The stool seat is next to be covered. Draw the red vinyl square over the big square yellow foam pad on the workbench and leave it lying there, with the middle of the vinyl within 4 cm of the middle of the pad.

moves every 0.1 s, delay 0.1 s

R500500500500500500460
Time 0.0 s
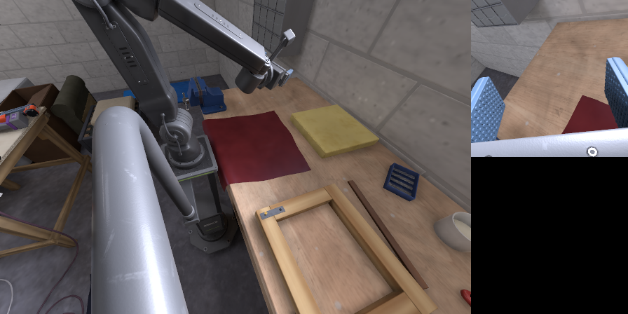C551 R534557393552518583578529445094

R501503501499500500460
R503508504497500500460
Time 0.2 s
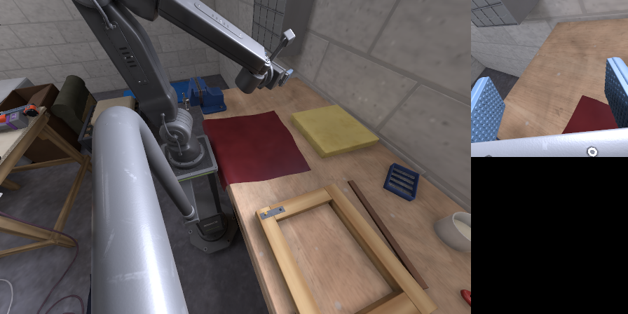C551 R534557393552518583578529445092

R506517508494500501460
R509527512491500502467
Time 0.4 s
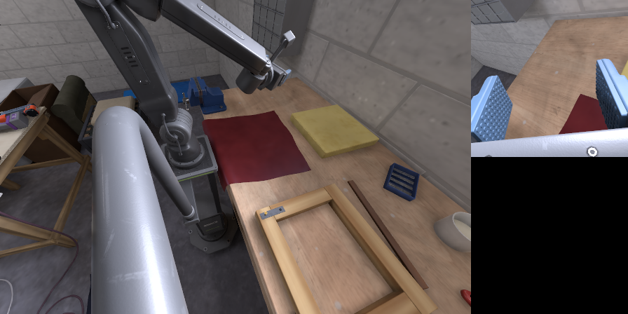C551 R535559394552520583578527444074

R511536515488500502500
R511543516486500502500
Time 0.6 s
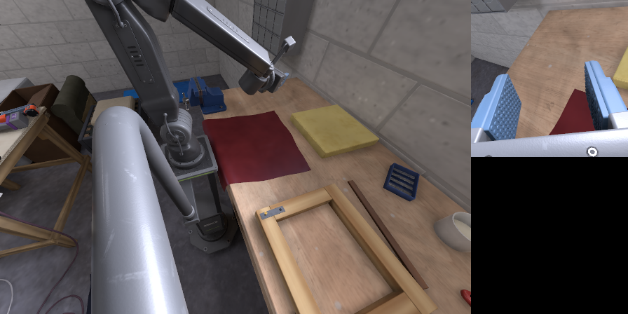C551 R537565397552527581578525442056

R511548515484500502500
R511550513484501502500
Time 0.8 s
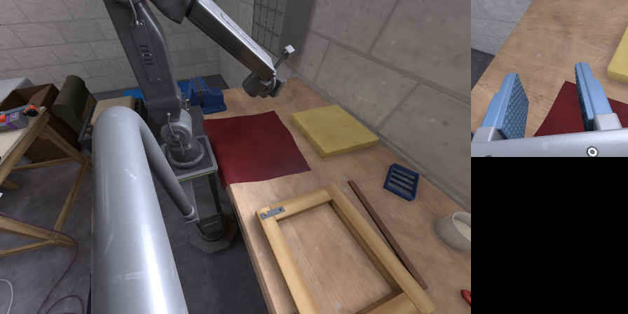C551 R539575400552536578577519440046

R509550511484501502500
R507551509484500502500
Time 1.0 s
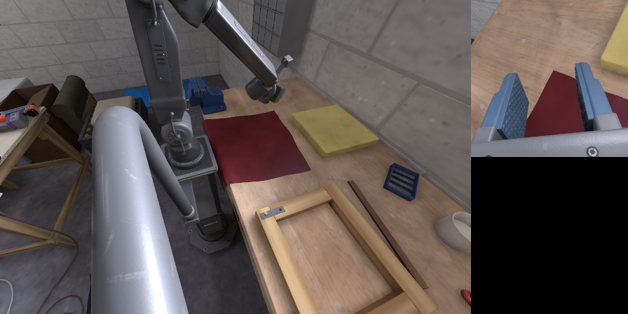C551 R542588403551548571577512437046

R506548507485500502500
R504543505487500502500
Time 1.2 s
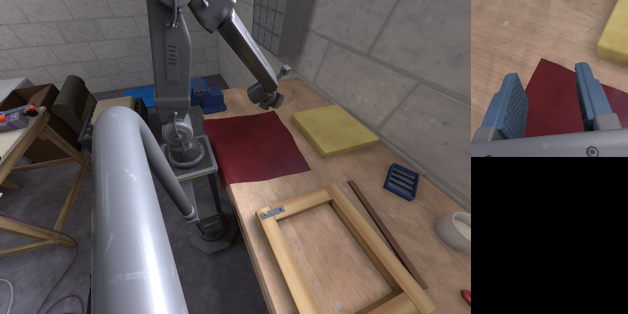C551 R543596405550554567577507436046

R502533503490500502500
R501523501493500501500
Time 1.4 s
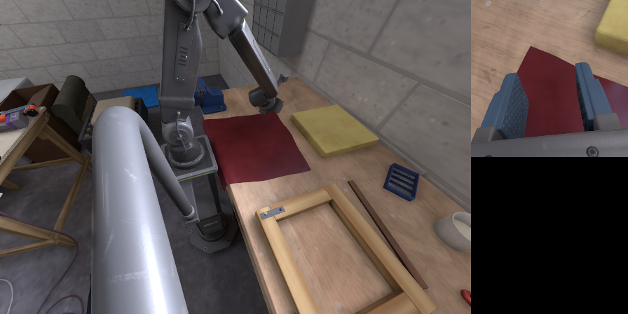C551 R544604406550561562577503436046

R501512500496501501500
R500505500
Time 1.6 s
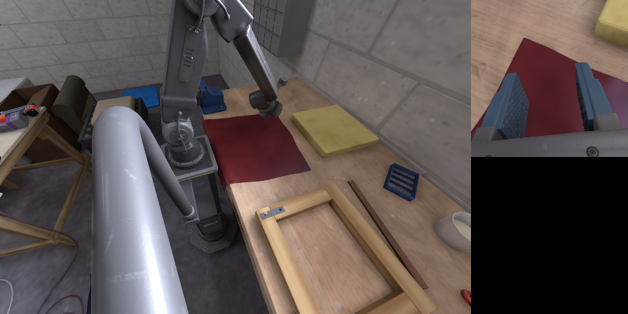C551 R544608406549564559577500436046

hold
hold
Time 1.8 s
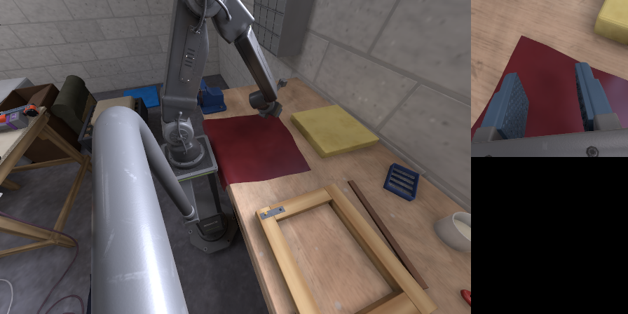C551 R544609406549564558576500435046

hold
R501503500
R501507500
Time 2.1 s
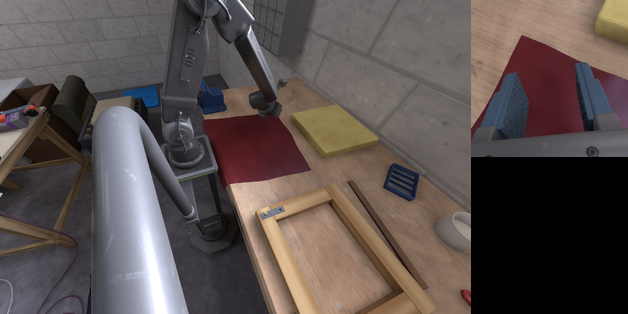C551 R544609406549564559576500435046

R501514501
R501520501
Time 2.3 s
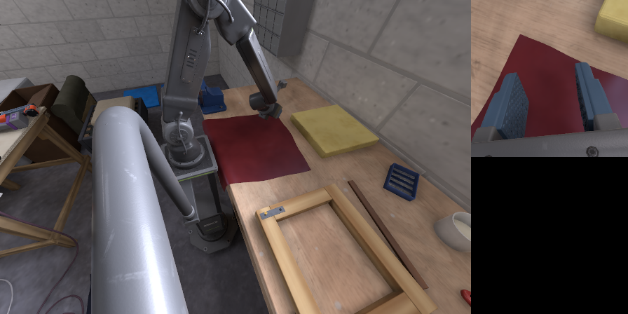C551 R545611406549564559576500435046

R501523500
R500523500
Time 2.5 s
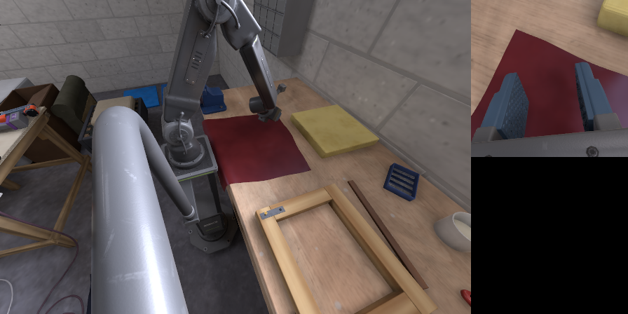C551 R545616406549564558576500435046

R500518500
R499511501500499500500
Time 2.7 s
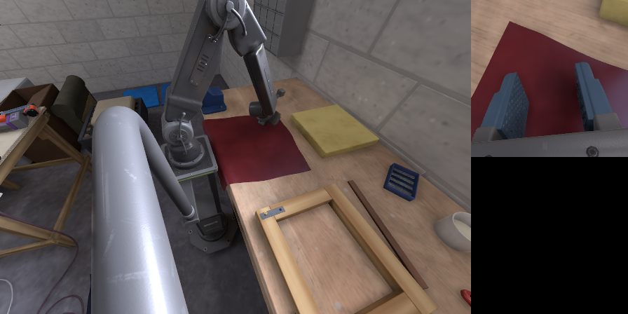C551 R545620406549564558576500435046

R495505504500498500500
R488503508499495500500
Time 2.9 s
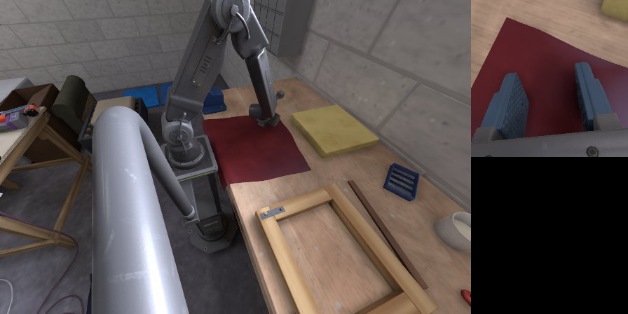C551 R545621406549564559577500436046

R479503514499492501500
R471503519500488501500
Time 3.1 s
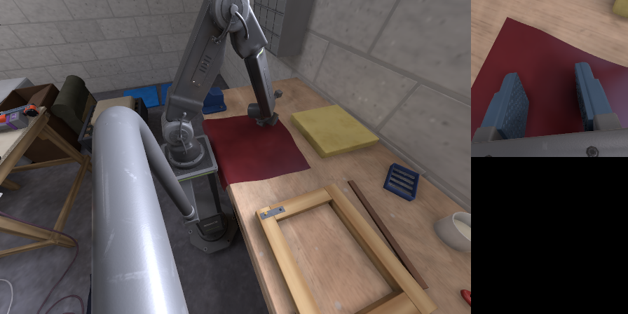C551 R542621408547564561579499439046

R464503523500486501500
R460503524500485500500
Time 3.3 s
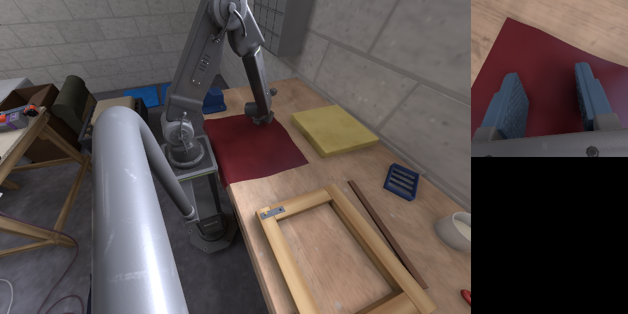C551 R534621414540564566585500448046

R461503522499485501500
R464503519499486501500
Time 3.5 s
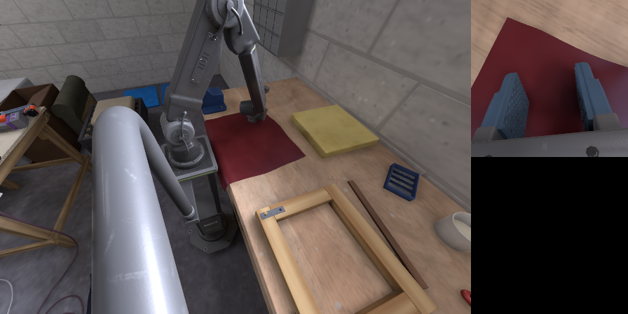C551 R528621417535564569589499455046

R472503514500489501500
R480502509500493500500
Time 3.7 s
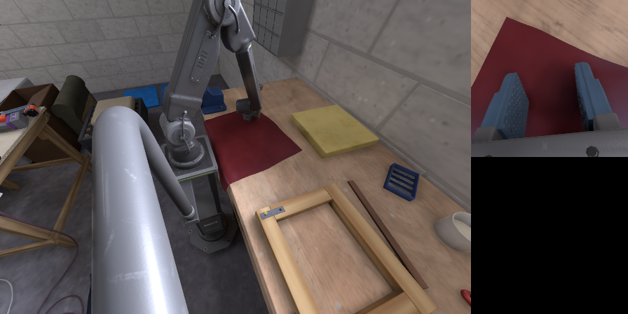C551 R522621421529564571593500463046

R490497503
R497489498
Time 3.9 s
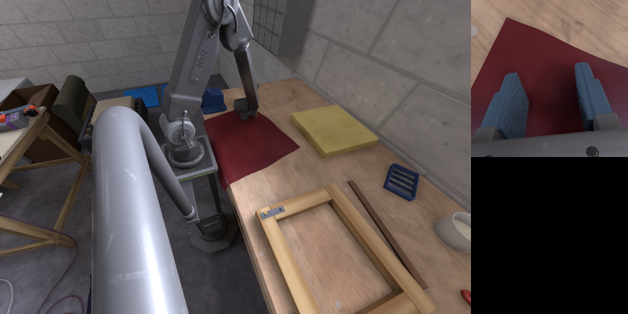C551 R519621423526564572594499466046

R508479489500502501500
R516474479500504501500
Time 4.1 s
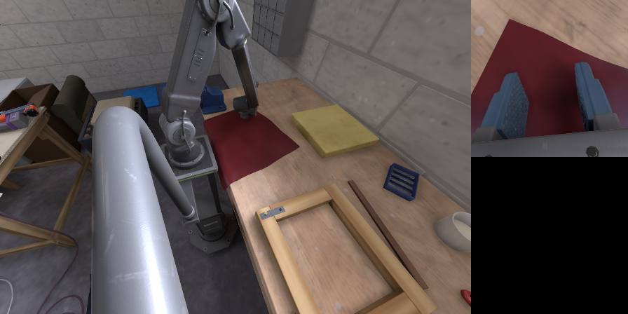C551 R519618422526564572594500467046

R524476470500507500500
R530480463500508500500
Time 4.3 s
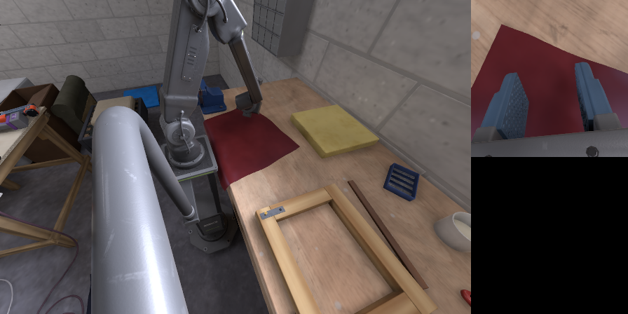C551 R523613416528564571593500463046

R533485459500509500500
R534489458499510500500
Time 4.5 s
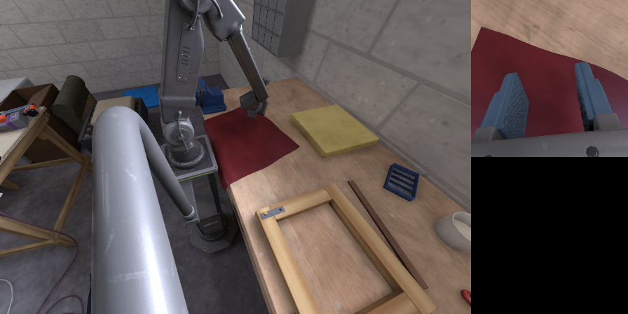C551 R531608406533564569590501456046

R534493457499510500500
R534496456500510500500
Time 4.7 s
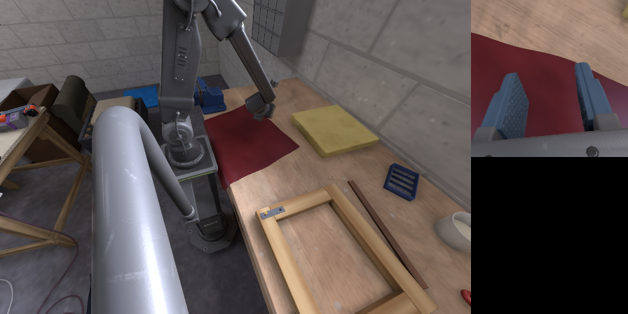C551 R536607400537564567587500451046

R535499456500510500500
R534501457500510500500
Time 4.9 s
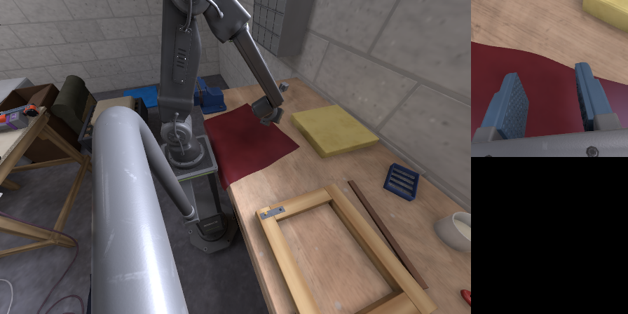C551 R543606390542564564584501445046

R532504460500510499500
R528506465500509499500
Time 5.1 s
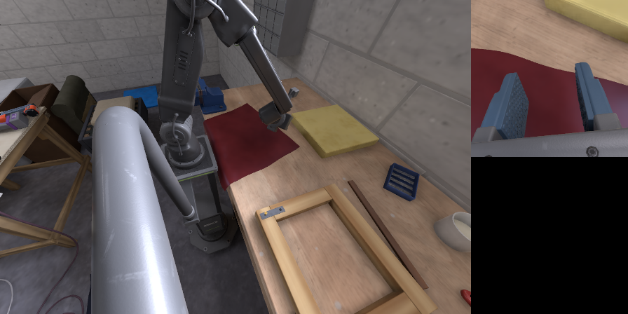C551 R550607381546564561580501440046

R521507473499507500500
R514505482499504500500
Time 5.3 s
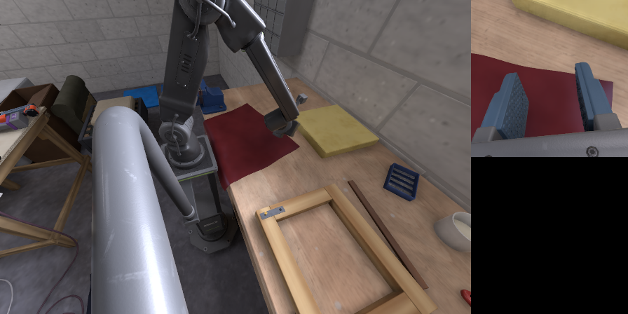C551 R555608375550564559576500435046

R507503491500502500500
R503501497
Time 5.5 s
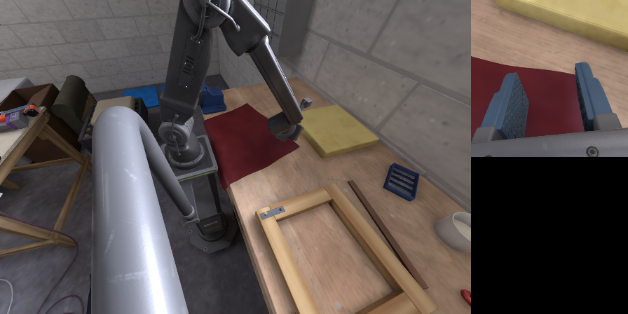C551 R558609371551564557575500433046

hold
hold
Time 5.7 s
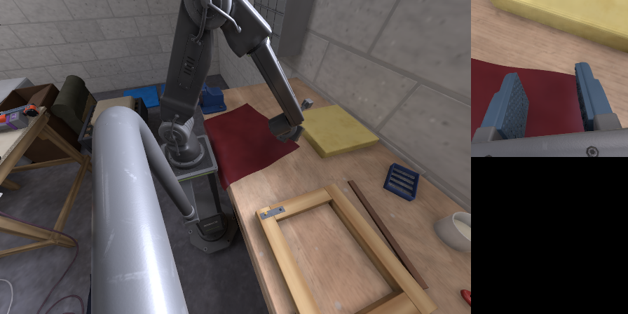C551 R558609371551564557574500433046

R500504500
R500508499
R500514498
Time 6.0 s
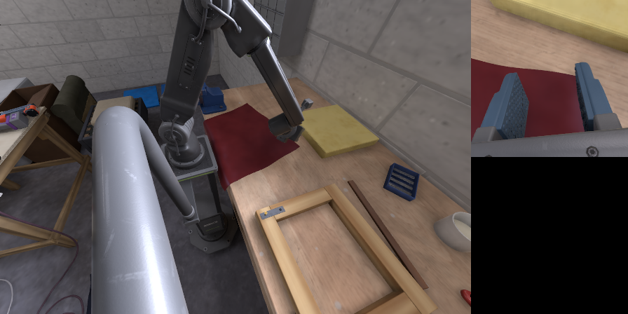C551 R558609371551564557574500433046

R500519498500501500500
R500523499
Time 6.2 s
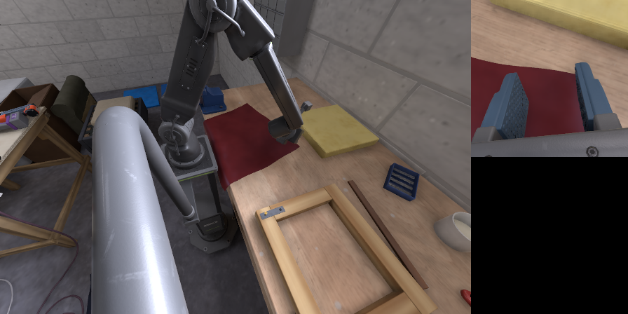C551 R558612371551564557574500433046

R500523499
R500517499
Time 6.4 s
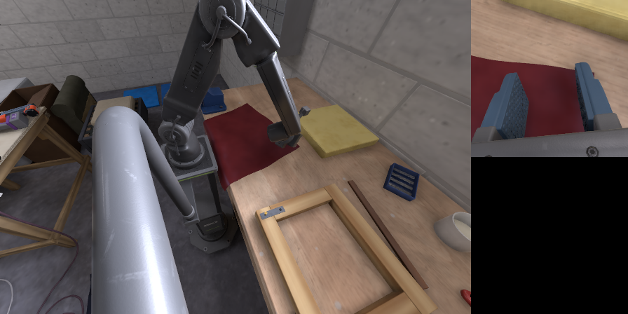C551 R558617370552564557574500432046

R500511499
R500505500
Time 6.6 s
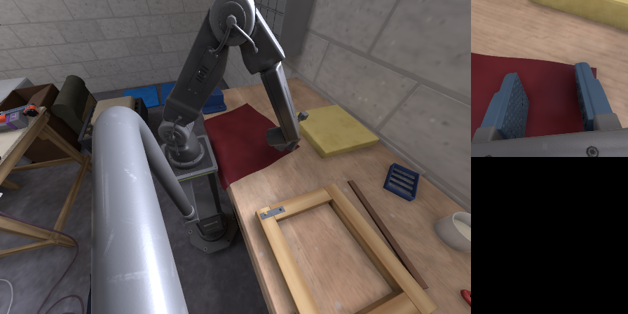C551 R558621370552564557574500432046

hold
R500504500499501501490
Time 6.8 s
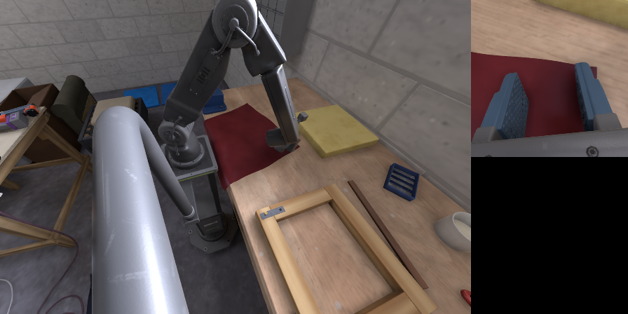C551 R558621370552564557574500432046

R500504500499500501490
R500504500499500500490
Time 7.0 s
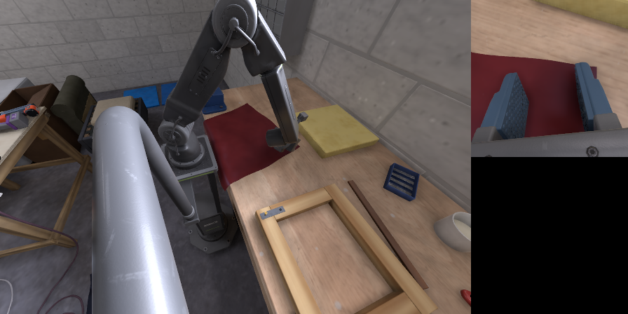C551 R558621370552564556573500432046

hold
R499504500500500501490
